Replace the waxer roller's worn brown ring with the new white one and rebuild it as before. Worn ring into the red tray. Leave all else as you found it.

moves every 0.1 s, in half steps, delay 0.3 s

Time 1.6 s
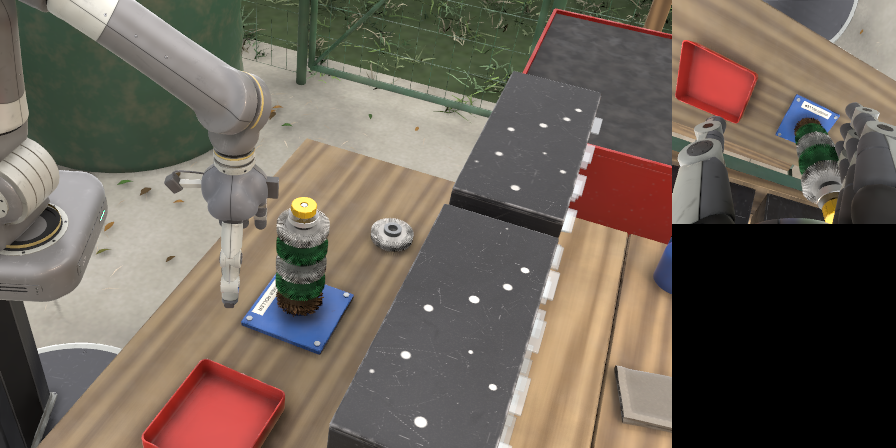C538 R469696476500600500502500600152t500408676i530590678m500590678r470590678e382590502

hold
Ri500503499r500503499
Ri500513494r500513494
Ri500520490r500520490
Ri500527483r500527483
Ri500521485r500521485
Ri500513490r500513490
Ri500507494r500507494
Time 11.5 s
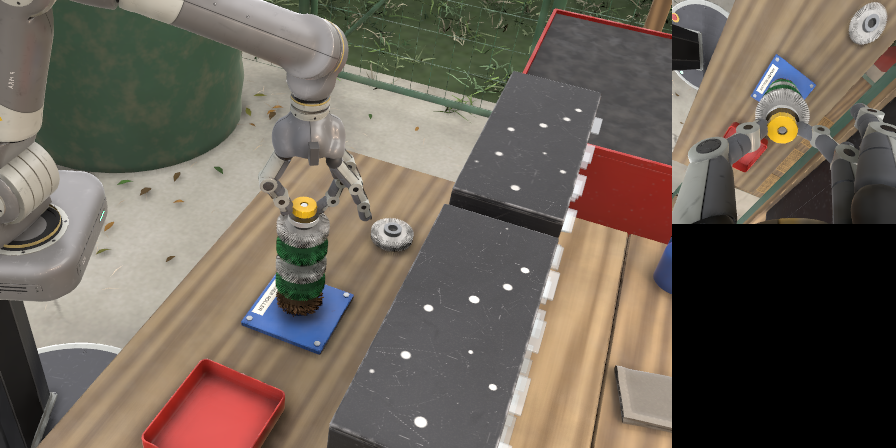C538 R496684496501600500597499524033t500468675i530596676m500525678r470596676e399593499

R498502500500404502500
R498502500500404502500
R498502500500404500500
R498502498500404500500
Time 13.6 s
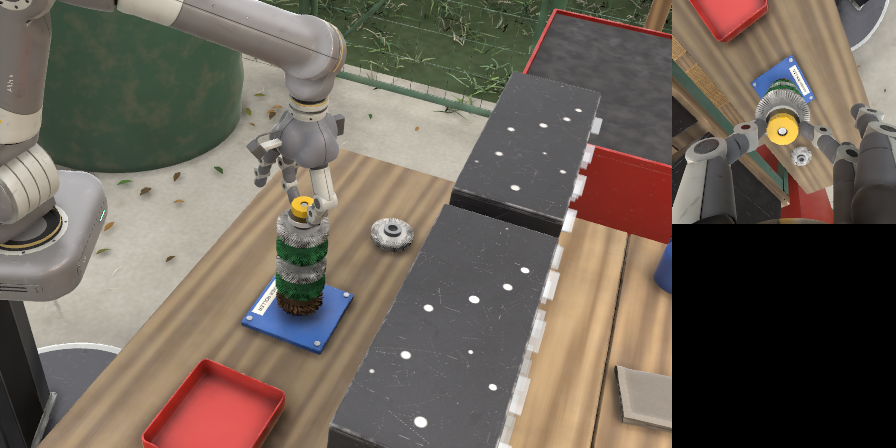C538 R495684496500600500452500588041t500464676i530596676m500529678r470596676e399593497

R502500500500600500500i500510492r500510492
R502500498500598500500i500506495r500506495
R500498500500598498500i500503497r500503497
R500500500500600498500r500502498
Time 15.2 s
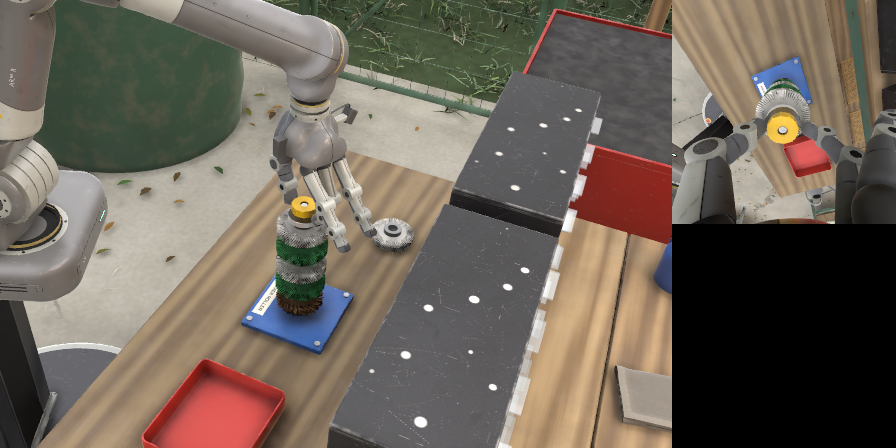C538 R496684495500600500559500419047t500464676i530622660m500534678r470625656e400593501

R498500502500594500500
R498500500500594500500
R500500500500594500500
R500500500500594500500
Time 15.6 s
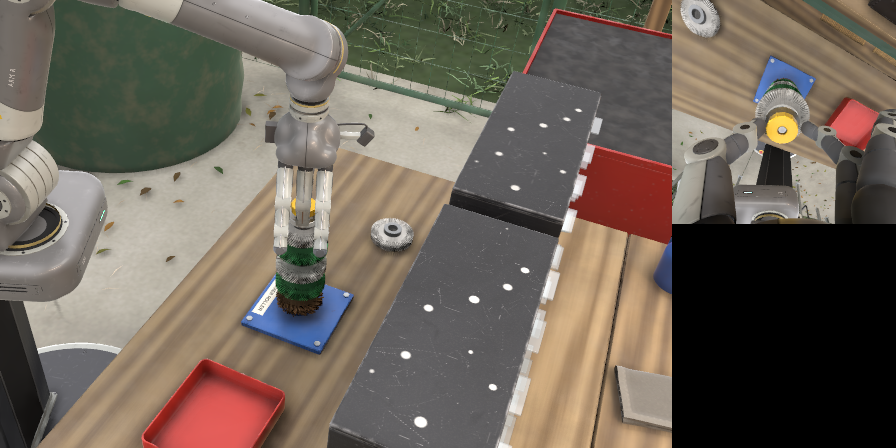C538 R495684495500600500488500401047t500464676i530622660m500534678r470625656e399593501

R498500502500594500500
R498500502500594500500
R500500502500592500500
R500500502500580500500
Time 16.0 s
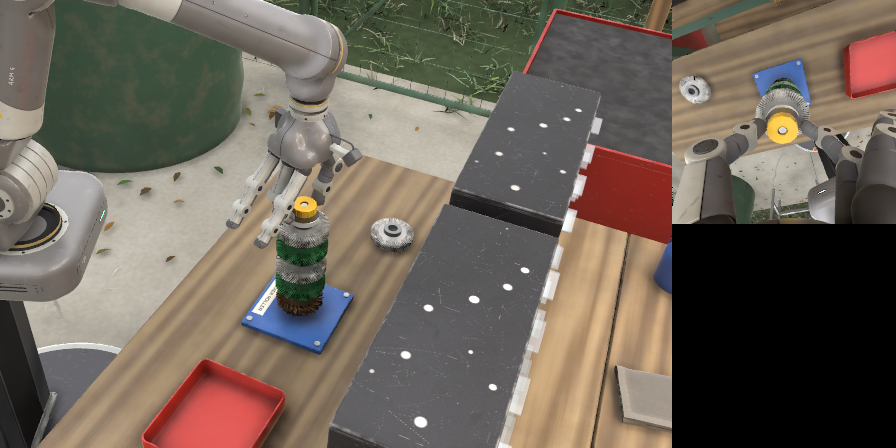C538 R495684495500600500425500433047t500464676i530622660m500534678r470625656e399593502

R500500500500560500500
R500500500500530500500
R500500500
hold
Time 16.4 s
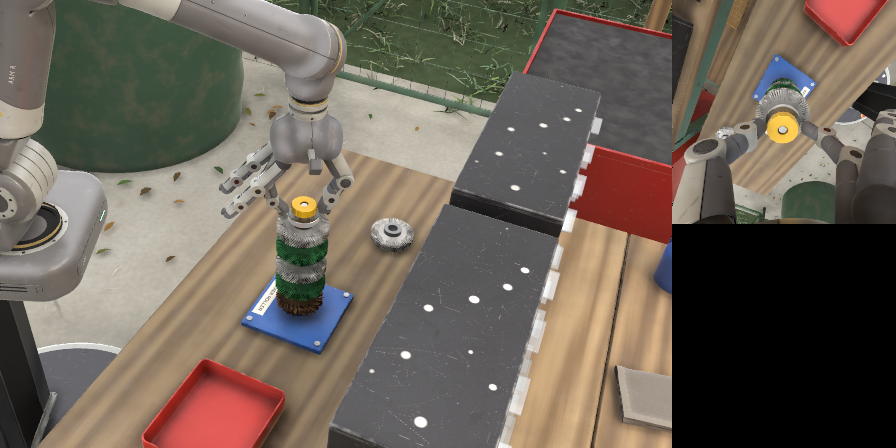C538 R495684496500600500400500495047t500464676i530622660m500534678r470625656e399593503

hold
Rt500505500i500503497m500495500
R500500498500498500500
R500500498500496500500t500505500m500495500
R498500500500494500500t500499500m500495500
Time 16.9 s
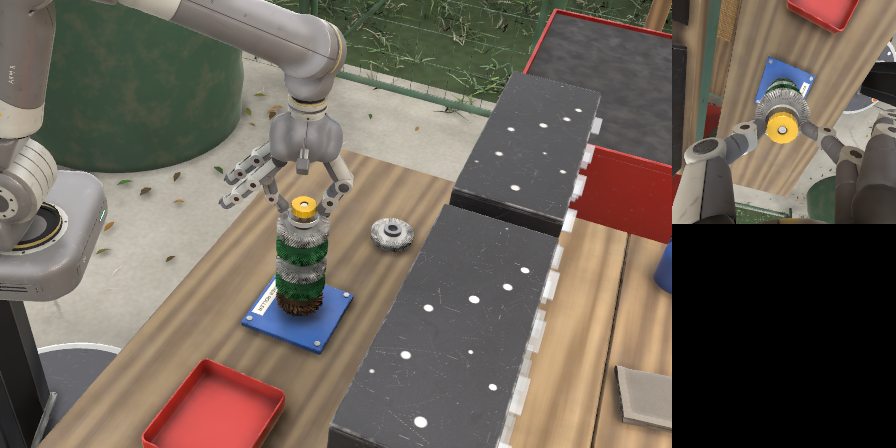C538 R495684496500600500400500509047t500464676i530622660m500534678r470625656e399593503

R498500500500484500500m500495500
R498500500500468500500t500506499i500503497m500493498r500499501
R500500500500440500500t500518495i500500499m500480492r500494505
R502500498500416500500t500527491i500497503m500467485r500493506
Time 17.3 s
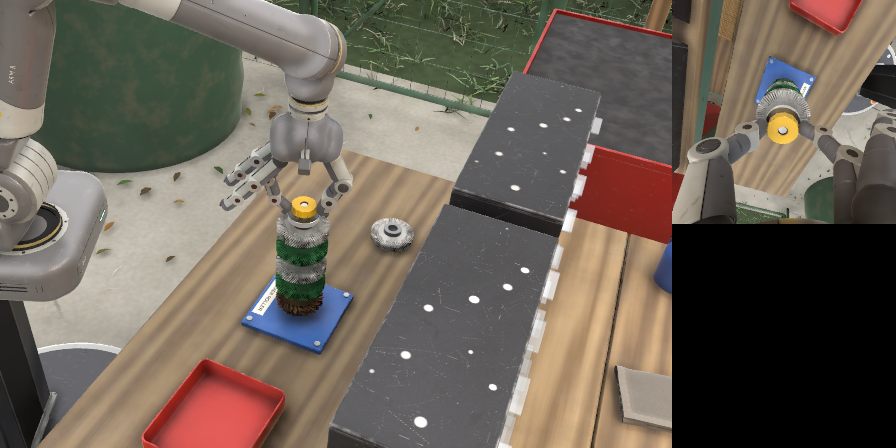C538 R495684496500600500400500506039t500466676i530621660m500529678r470625656e399593503

R502498498500404500500t500528490i500494505m500463483r500493506
R500498498500402500500t500528490i500494505m500462483r500492506
R500498498500402500500i500493505r500492506
R500498498500402500500r500492506
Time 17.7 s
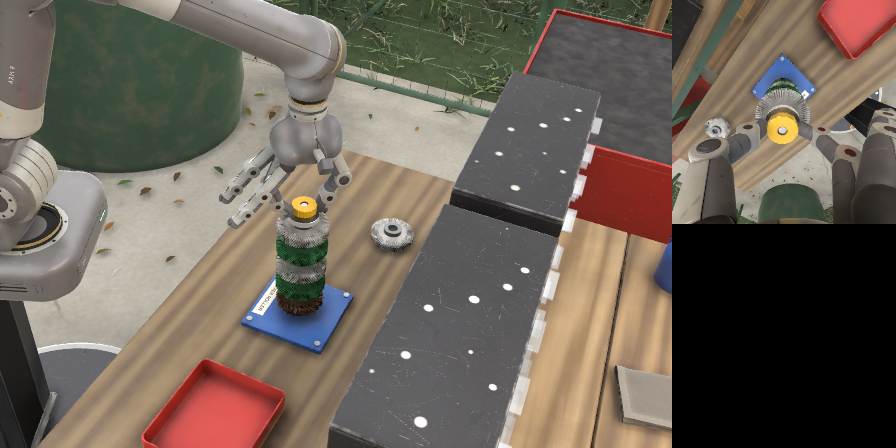C538 R495684495500600500407500463034t500468676i530618663m500526677r470621660e399593503

R502498498500402498500i500496503r500492505
R502498500500402498500i500495503r500492505
R502498500500402500500
R502498500500402500500i500499501r500493504
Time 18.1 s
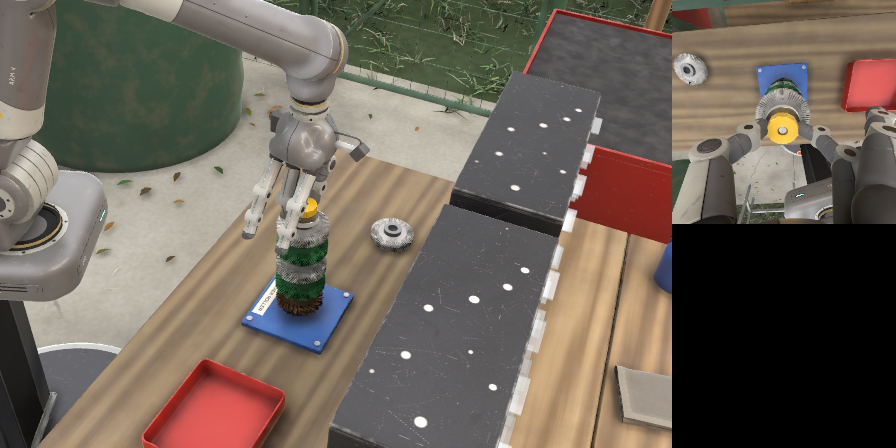C538 R495684495499600500457500410034t500469676i530610669m500526677r470612667e399593502

R502498500500402500500i500497501
R502498500500402500500
R502498500500402500500
R500498500500402500500i500495502r500498501
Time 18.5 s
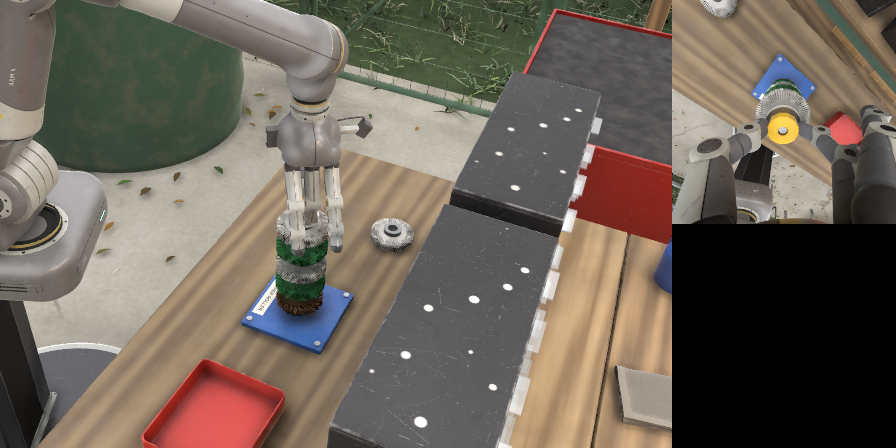C538 R496684495500600500531500405034t500469676i530606671m500526677r470603673e399593501

R500498502500402500500i500494503
R500498502500402500500i500494503
R500498502500402500500
R500498502500402500500e500502488
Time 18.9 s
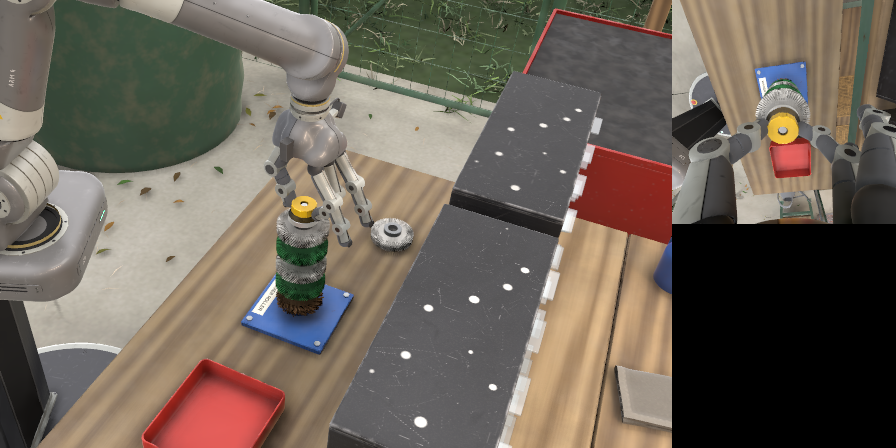C538 R496684495500600500588500452034t500469676i530601673m500526678r470599675e399593500

R500498502500402500500
R500498502500402500500
R498498502500402500500
R498498502500402500500
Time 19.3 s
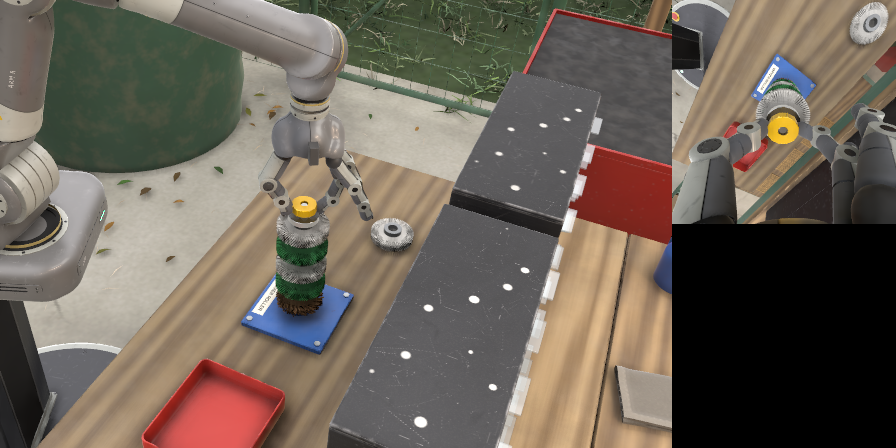C538 R496684496500600500597500525034t500469676i530596676m500526678r470598675e399593499

R498498502498402500500
R498498502498402500500
R498498502500404502500
R498498500500404502500
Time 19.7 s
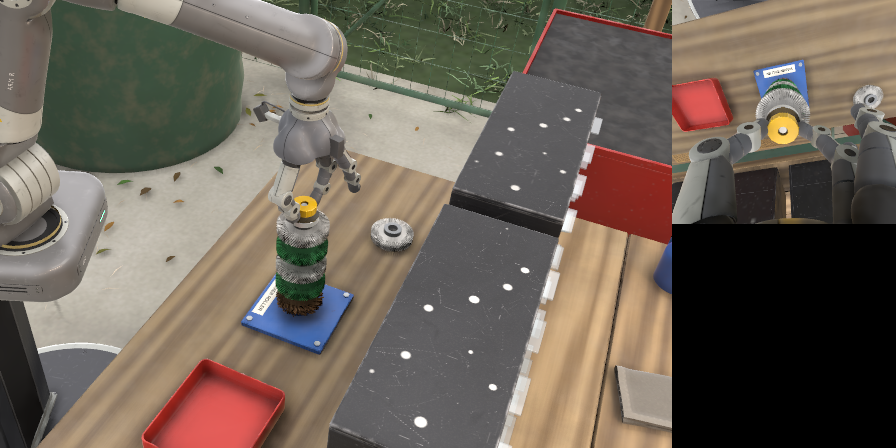C538 R496684496501600500554499584034t500469676i530596676m500526678r470598675e399593498

R498498500500402500500
R498498500500414500500
R498498500500434500500
R498498500498460500500
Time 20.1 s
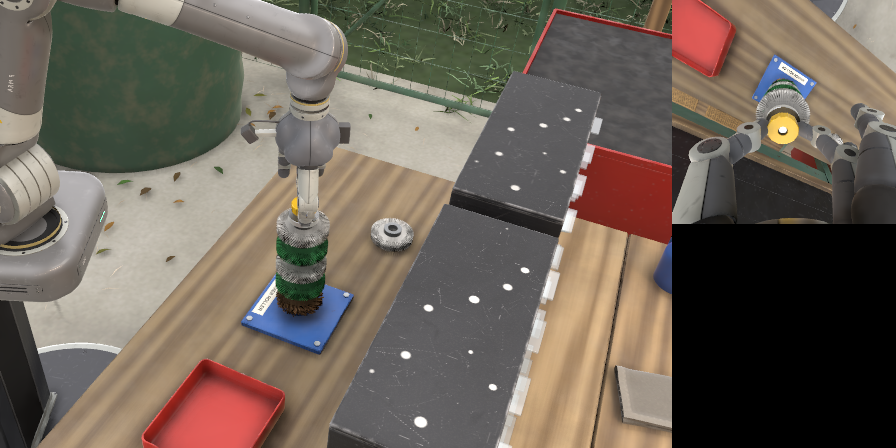C538 R496684496500600500482500598034t500469676i530596676m500526678r470598675e399593497

hold
R498498500500498500500
hold
Rt500525491i500499500m500465485r500499500
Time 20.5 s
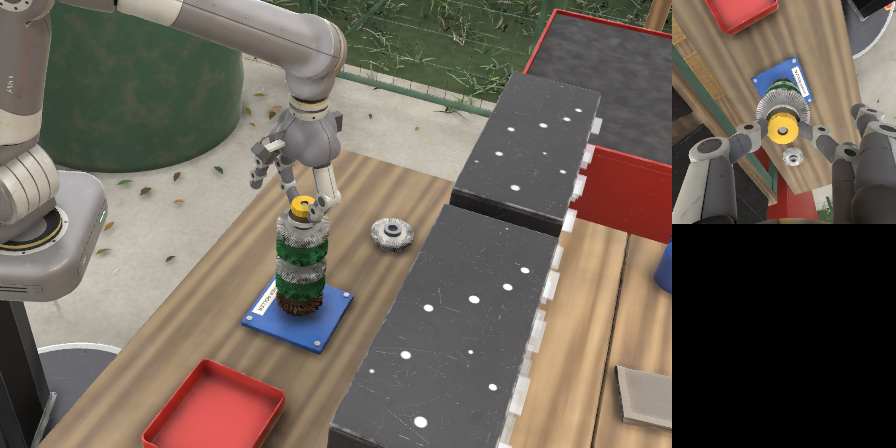C538 R495684496500600500436500577034t500469676i530596676m500526678r470598675e399593496

Rt500511497m500484495
R498498500500504500500t500499500i500501500m500500501r500501500
Rt500498500i500501500m500501500r500501500
R498500500500506500500t500498500m500503500
R500500500500518500500t500497499m500504499
